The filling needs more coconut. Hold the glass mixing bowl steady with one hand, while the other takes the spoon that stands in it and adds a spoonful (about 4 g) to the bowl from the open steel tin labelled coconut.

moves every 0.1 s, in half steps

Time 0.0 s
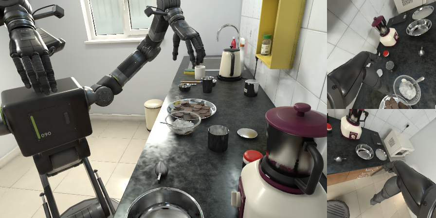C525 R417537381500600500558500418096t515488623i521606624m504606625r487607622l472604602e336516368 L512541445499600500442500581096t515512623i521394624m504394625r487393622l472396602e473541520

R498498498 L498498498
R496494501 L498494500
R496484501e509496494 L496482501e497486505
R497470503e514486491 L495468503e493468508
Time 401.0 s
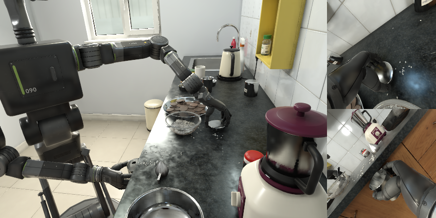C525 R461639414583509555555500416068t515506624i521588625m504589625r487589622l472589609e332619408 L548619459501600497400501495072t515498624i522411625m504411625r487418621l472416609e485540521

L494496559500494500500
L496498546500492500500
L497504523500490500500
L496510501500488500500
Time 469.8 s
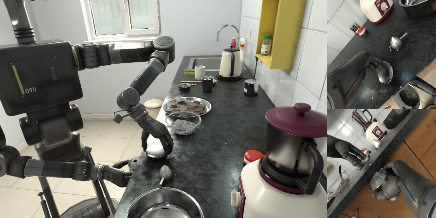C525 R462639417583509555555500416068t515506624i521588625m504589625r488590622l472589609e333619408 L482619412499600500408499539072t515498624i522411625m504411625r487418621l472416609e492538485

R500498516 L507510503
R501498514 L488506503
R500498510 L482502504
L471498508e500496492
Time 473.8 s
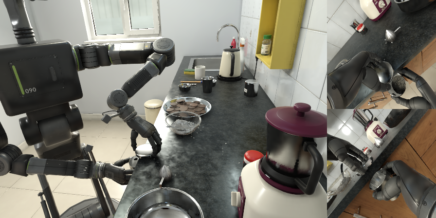C525 R462639419583509555555500416068t515506624i521588625m504589625r488590622l472589609e333620411 L469620417499600500407499538072t515498624i522411625m504411625r487418621l472416609e492540482

L458498505
L452498506
L452498506
L459498507
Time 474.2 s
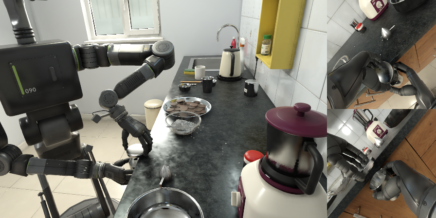C525 R462639419583509555555500416068t515506624i521588625m504589625r488590622l472589609e333620411 L460620418499600500407499538072t515498624i522411625m504411625r487418621l472416609e492542476

L468498505
L486492501
L503486497
L531488491500500498500
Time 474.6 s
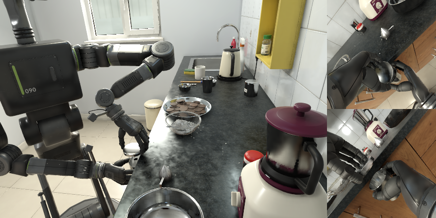C525 R462639419583509555555500416068t515506624i521588625m504589625r488590622l472589609e333620411 L458619418499600500407499538072t515498624i522411625m504411625r487418621l472416609e492542474

L556494484
L578498481
L589498476
L595498475500500498500
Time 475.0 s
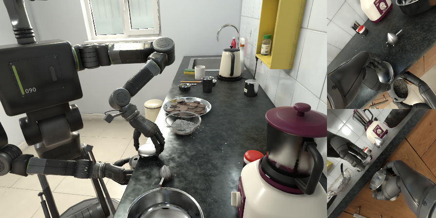C525 R462639419583509555555500416068t515506624i521588625m504589625r488590622l472589609e333620411 L475619414500600500407500538072t515498624i522411625m504411625r487418621l472416609e492539483

L595496475e501486531
L593496475e501486522
L591496476500500498500
L581498478499500496500
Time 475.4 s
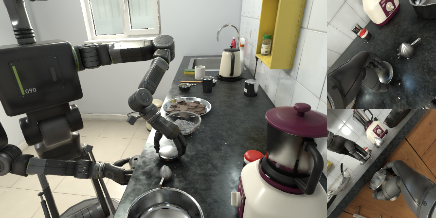C525 R462639419583509555555500416068t515506624i521588625m504589625r488590622l472589609e333620411 L493619410500600500407500538072t515498624i522411625m504411625r487418621l472416609e492537487

L568496481
L539498489
hold
hold
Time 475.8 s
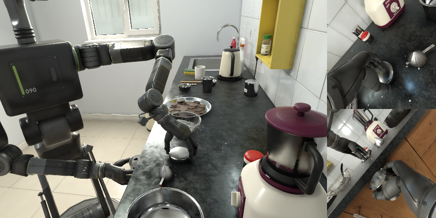C525 R462639419583509555555500416068t515506624i521588625m504589625r488590622l472589609e333620411 L503619407502600499407502538072t515498624i522411625m504411625r487418621l472416609e492537487

hold
hold
hold
hold
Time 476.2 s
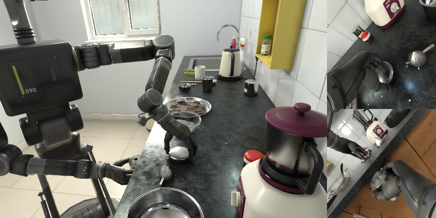C525 R462639419583509555555500416068t515506624i521588625m504589625r488590622l472589609e333620411 L502619407502600499407502538072t515498624i522411625m504411625r487418621l472416609e492537487

hold
hold
L498496498
L496496499
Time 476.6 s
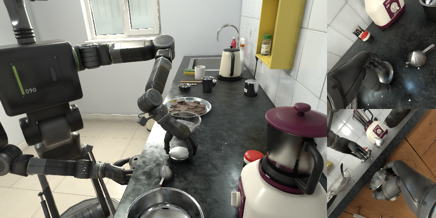C525 R462639419583509555555500416068t515506624i521588625m504589625r488590622l472589609e333620411 L502619407502600499407502538072t515498624i522411625m504411625r487418621l472416609e492537487

R497498497 L480496500
R497498495 L455496502500502502500
R495498489 L439496503501502504500
R497496484 L439496503501500504500
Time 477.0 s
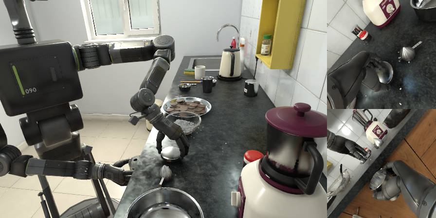C525 R462639418583509555555500416068t515506624i521588625m504589625r488590622l472589609e333620410 L493618408500600499408500538072t515498624i522411625m504411625r487418621l472416609e492537487

R496496480 L455504502
R496498480 L474512502
R495500485 L484510503
R495498489 L480502502
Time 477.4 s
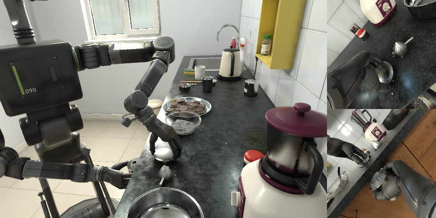C525 R461639414583509555555500416068t515506624i521588625m504589625r488590622l472589609e332619407 L488620408500600500408500538072t515498624i522411625m504411625r487418621l472416609e492538485

R497496495 L466498505
L453498508e499500486
L444498508e500498484
L444498508e500500480
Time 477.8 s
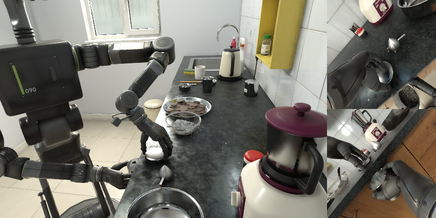C525 R461639414583509555555500416068t515506624i521588625m504589625r488590622l472589609e332619406 L480620410500600499408500538072t515498624i522411625m504411625r487418621l472416609e492538482

L444498508500500500500
L446498508
L446498508
L444498508
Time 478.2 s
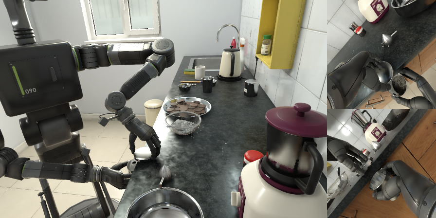C525 R461639414583509555555500416068t515506624i521588625m504589625r488590622l472589609e332619406 L469620411500600499408500538072t515498624i522411625m504411625r487418621l472416609e492540476

L442498509
L444498508
L453498508
L462498506
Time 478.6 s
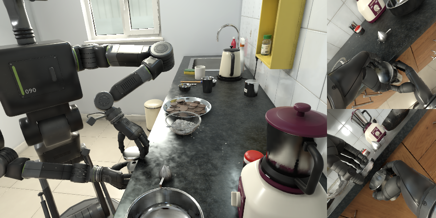C525 R461639414583509555555500416068t515506624i521588625m504589625r488590622l472589609e332619406 L458620413500600499408500538072t515498624i522411625m504411625r487418621l472416609e491542469

L482494502500500500500
L508486498500498498500
L541478493499496496500
L569476487499494496500
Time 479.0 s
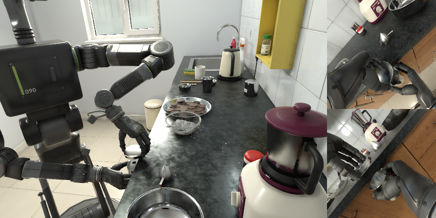C525 R461639414583509555555500416068t515506624i521588625m504589625r488590622l472589609e332619406 L462617413501600499407502536072t515498624i522411625m504411625r487418621l472416609e491541470

L588480483500490498500
L600486482500488500500
L609490482500488500500
L609490484500488500500e501484534
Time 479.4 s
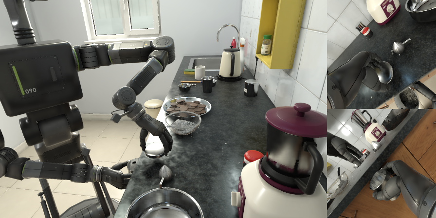C525 R461639414583509555555500416068t515506624i521588625m504589625r488590622l472589609e332619406 L484615409501600499404501529072t515498624i522411625m504411625r487418621l472416609e492538481

L609490492500486498500
L609490501500482498500
L610492509500480498500
L611492512500478498500
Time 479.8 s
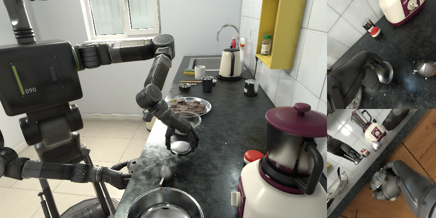C525 R461639414583509555555500416068t515506624i521588625m504589625r488590622l472589609e332619406 L504614409502600499402502518072t515498624i522411625m504411625r487418621l472416609e492536486

L608494517500478498500
Rm501493499r499497500 L608496523500478500500
R498498498 L603498533500478500500
L602498543500478498500e501502512
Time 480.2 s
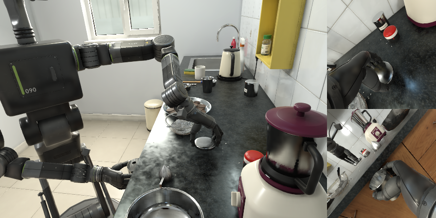C525 R461639414583509555555500416068t515506624i521588625m504589625r487590622l472589609e332619406 L530614415501600500400501500072t515498624i522411625m504411625r487418621l472416609e492537489

L601500549500476498500e501502506
L599500552500476498500e500504500
L597500552500476498500
L597500552500476498500
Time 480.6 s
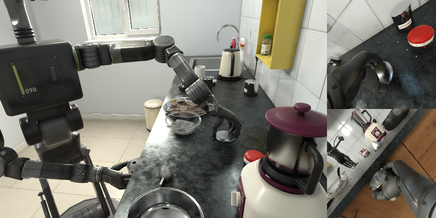C525 R461639414583509555555500416068t515506624i521588625m504589625r487590622l472589609e332619406 L552615427501600500402501482072t515498624i522411625m504411625r487418621l472416609e492538489

L597502550502476498500
L597502548502478498500
L583506543500482498500
L569514536500486498500
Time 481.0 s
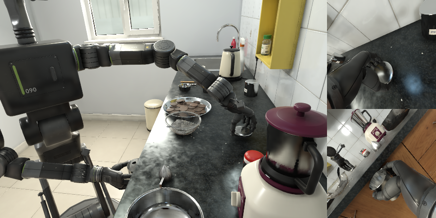C525 R461639414583509555555500416068t515506624i521588625m504589625r487590622l472589609e332619406 L571616437502600500405501468072t515498624i522411625m504411625r487418621l472416609e492542483

L546518523500492498500
L523520511
L507514505
L500508500
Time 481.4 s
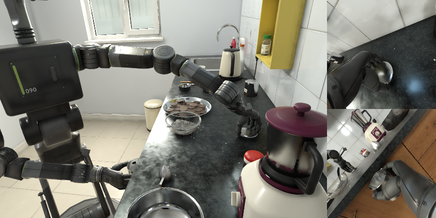C525 R461639414583509555555500416068t515506624i521588625m504589625r487590622l472589609e332619406 L576620439502600500406502466072t515498624i522411625m504411625r487418621l472416609e492547477

hold
hold
hold
hold
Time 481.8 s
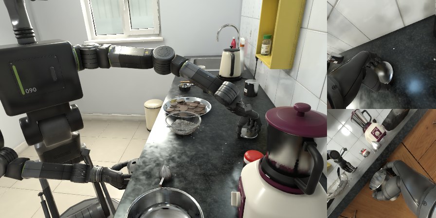C525 R461639414583509555555500416068t515506624i521588625m504589625r487590622l472589609e332619406 L576621439502600500406502466072t515498624i522411625m504411625r487418621l472416609e492547476

hold
L496494501
hold
hold
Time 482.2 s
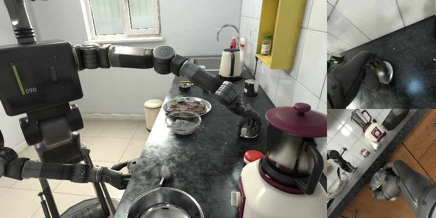C525 R461639414583509555555500416068t515506624i521588625m504589625r487590622l472589609e332619406 L576621439502600500406502466072t515498624i522411625m504411625r487418621l472416609e492547477

L496496501
hold
hold
Rm500494499r501496500
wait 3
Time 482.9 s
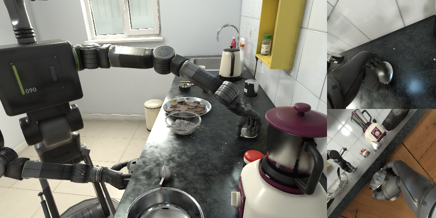C525 R461639414583509555555500416068t515506624i521588625m504589625r488589621l472589609e332619406 L576621439502600500406502466072t515498624i522411625m504411625r487418621l472416609e492547477

hold
hold
hold
Re503498487
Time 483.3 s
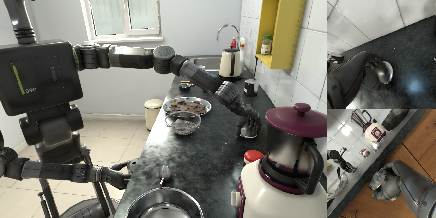C525 R461639414583509555555500416068t515506624i521588625m504589625r488589621l472589609e332619406 L576621439502600500406502466072t515498624i522411625m504411625r487418621l472416609e492547477

Re506494472
Re508490463
Re511488459
Re514484454
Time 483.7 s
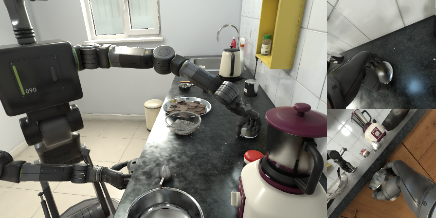C525 R461639414583509555555500416068t515506624i521588625m504589625r488589621l472589609e333617399 L576621439502600500406502466072t515498624i522411625m504411625r487418621l472416609e492547477

R498498500e518480451
Re523476448
Re527472447
Re530468448
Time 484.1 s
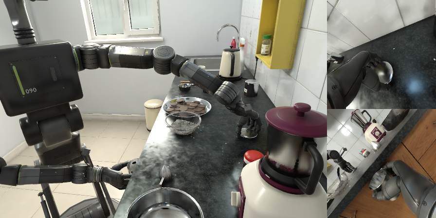C525 R461639414583509554555500416068t515506624i521588625m504589625r488589621l472589609e337612388 L576621439502600500406502466072t515498624i522411625m504411625r487418621l472416609e492547477

Re534464451
Re539462455
Re542460458
Re545456463
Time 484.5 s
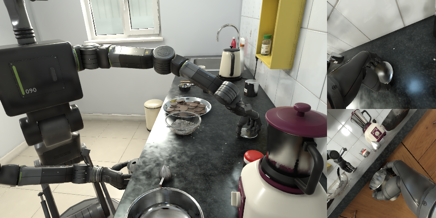C525 R461639414583509555555500416068t515506624i521588625m504589625r488589621l472589609e345605378 L576621439502600500406502466072t515498624i522411625m504411625r487418621l472416609e492547477

R496496501e535464474 Lt501484500i499509500m500505500r500502500
R490498500e515482486 Lt500499500i500501500m500501500r500501500
R482498504 L496498501t500501500i500499500m500499500r500499500l500499500
R473498506 Lt500501500i500498500m500498500r500498500l500498500
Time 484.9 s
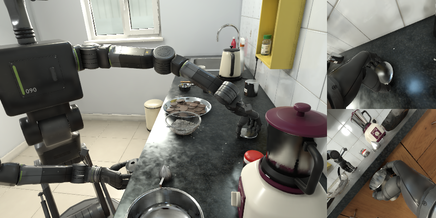C525 R459639414583509555555500416068t515506624i521588625m504589625r488589621l472589609e348600374 L576621439502600500406502466075t515500624i522410625m504410625r487418622l472416609e492547477

R468498505 Lt500501500i500498500m500497500r500497500l500497500
R468498505 Lt500502500i500497500m500497500r500496500l500497500
R473488506 Lt500507500i500492500m500491500r500487500l501492499
R478474503 Lt500507500i499493501m500490500r500482500l501487496
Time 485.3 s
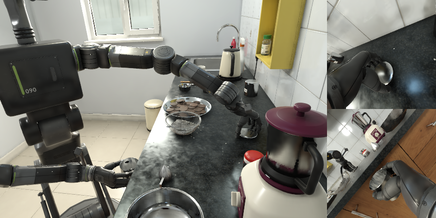C525 R453638415583509555555500416068t515506624i521588625m504589625r488589621l472589609e344600372 L576621439502600500406502466086t515505624i522404625m504404626r487409622l472409608e492547477

R486454501 L496492501
R494440501e502474471 L496484501i499496500l500492496
R498432500e508468470 L494472499
R498430500e506470472 L492462500l499498499
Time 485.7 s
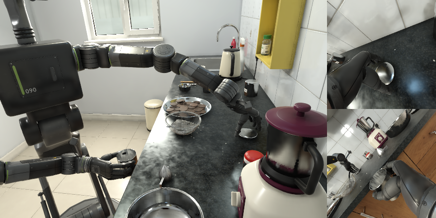C525 R452626415583509554555500416068t515506624i521588625m504589625r488589621l472589609e343596366 L576617439502600500406502466095t515508624i521398625m504398626r487397622l473401605e492545478

R498430500e505472474 L478452493500506500500
R498430500e516460470 L457446483500512502500
R500434500e530448467 L441444474500516502500
R506440501e539442471 L430444468500520502500
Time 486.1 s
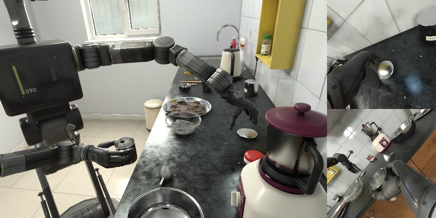C525 R453612415583509555555500416068t515506624i521588625m504589625r488589621l472589609e345587360 L567607435502600500403502474095t515508624i521398625m504398626r487397622l472400604e493538486

R518456500500498500500e540454485 L423448468501522504500
R535472501500496500500e538470498 L419448467501522504500
R547486500500496498500 L416456463500522502500
R553492499500496498500 L414464462500524502500e496480521
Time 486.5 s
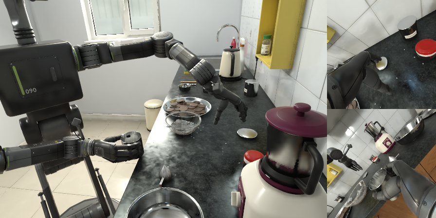C525 R461607415582508557557499418068t515506624i521588625m504589625r488589621l472589609e353581359 L551597427501600500400501490095t515508624i521398625m504398626r487397622l472400604e492533495

R555496498500496500500 L409472459500524502500
R555498498500496500500 L407476459500524502500
R553498499498496500500 L409478461500522502500
R549498499498496500500t500522499 L413478460500522502500
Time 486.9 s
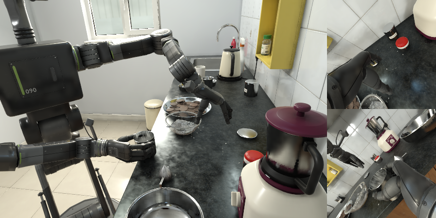C525 R473607415580509559560499420068t515506624i521588625m504589625r488589621l472589609e361580363 L532593419500600501400500507095t515508624i521398625m504398626r487397622l472400604e491531497

R539502500500496500500 L422478464500520500500
R524506499 L441482474500516500500
R510506500 L464490485
R502504500 L482494494500504502500
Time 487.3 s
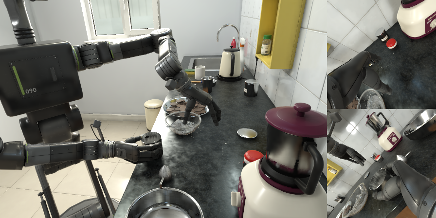C525 R478609415579509561561499421068t515506625i521588626m504589625r488589621l472589609e364580366 L522590414501600501401500516095t515508624i521398625m504398626r487397622l472400604e491529496

R498504500
hold
hold
hold
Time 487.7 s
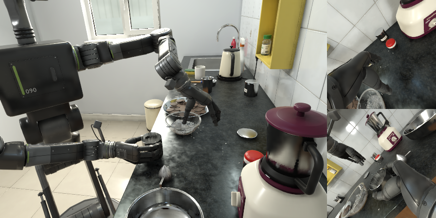C525 R478609415579509560561499421068t515506625i521588626m504589625r488589621l472589609e365580366 L522590414500600501401500517095t515508624i521398625m504398626r487397622l472400604e491529496

hold
hold
hold
R496498501 L498500500
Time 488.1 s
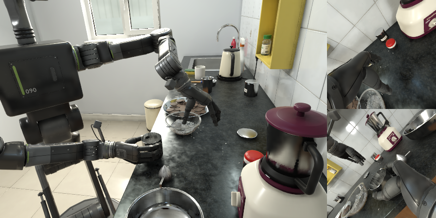C525 R478609415579509560561499421068t515506625i521588626m504589625r488589621l472589609e365580366 L522590414500600501401500517095t515508624i521398625m504398626r487397622l472400604e491529496

hold
hold
L496496499
hold
L496496501
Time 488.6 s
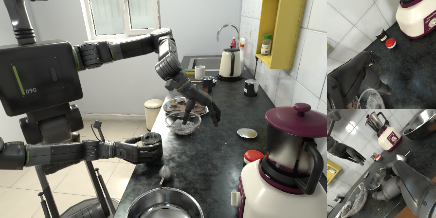C525 R478609415579509560561499421068t515506625i521588626m504589625r488589621l472589609e365580366 L522591414500600501401500517095t515508624i521398625m504398626r487397622l472400604e491529496

hold
Rt500516499i500492500m500496499r500497500
Rt500505500i500498500m500499500r500499500
Rt500499500i500501500m500501500r500501500l500501500
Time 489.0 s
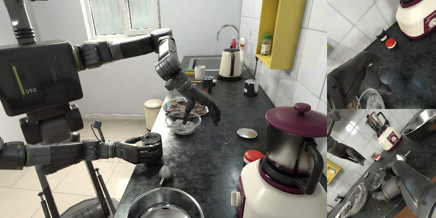C525 R478609415579509560561499421070t515505624i521589625m504590625r488590621l472589609e365580366 L522591414500600501401500517095t515508624i521398625m504398626r487397622l472400604e491529496

Rt500499500i500501500m500501500r500502500l500502499
Rt500498500i500502500m500502500r500502500l500502499
Rt500498500i500502500m500503500r500503500l500503499
Rt500494500i500507500m500506500r500506500l500504499
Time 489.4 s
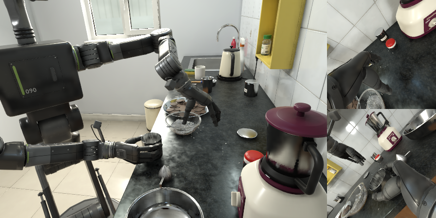C525 R478610415579509560561499420074t515502624i521591625m504592625r488592621l473589609e365580366 L522591414500600501401500517095t515508624i521398625m504398626r487397622l472400604e491529496

Rt500489500i500511500m500511500r500509500l500509496
Rt500488499i500509500m500511500r500508500l500511495
Rr500507500l499510495
Rt500497499i500503499r500505500
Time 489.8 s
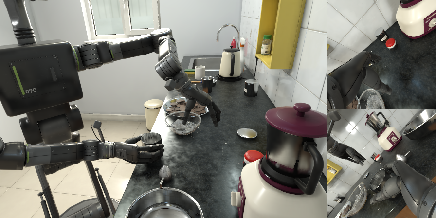C525 R478609415579509560561499420096t515490624i521602625m504604625r488603622l472601604e365580366 L522591414500600501401500517095t515508624i521398625m504398626r487397622l472400604e491529496

hold
hold
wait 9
R496498499
R489496494
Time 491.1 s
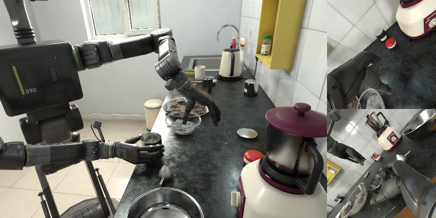C525 R478609415579509560561499420096t515489623i521604625m504604625r488605622l472600605e364580366 L522591414500600501401500517095t515508624i521398625m504398626r487397622l472400604e491529496

R481494488 L494496499
R469494478 L480498500498504500500
R459494470 L461498500498508500500
R452492468 L437500502500512498500
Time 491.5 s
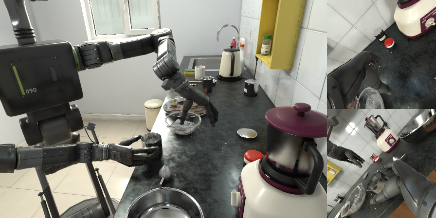C525 R472609410579509560560500420096t515489623i521604625m504604625r488605622l472600605e359579362 L518591414500600500402500519095t515508624i521398625m504398626r487397622l472400604e491530497

R450490466 L418500500500518498500e498496509
R440488462 L408502500500520500500
R431486456 L406502500500520500500
R422486452 L408504500500520500500
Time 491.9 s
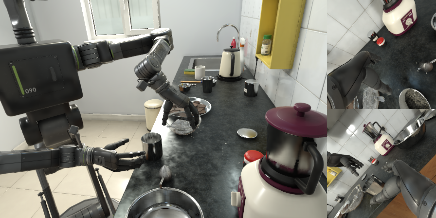C525 R460607402579509560560499420096t515489623i521604625m504604625r488605622l472600605e348577354 L501592413501600500405501532095t515508624i521398625m504398626r487397622l472400604e491529499

R417484449 L412504499498520502500
R417484449 L422510501498516502500
R422486452 L435518502500514500500
R439488464e436478481 L445524502500512500500
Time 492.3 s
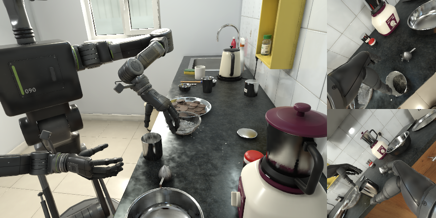C525 R444604391579509560560499420096t515489623i521604625m504604625r488605622l472600605e330572347 L485594413500600499410501544095t515508624i521398625m504398626r487397622l472400604e491530497

R458490476 L453524500500510500500
R479494488 L466520501500508502500e501498485
L476512501
L486504501500504500500
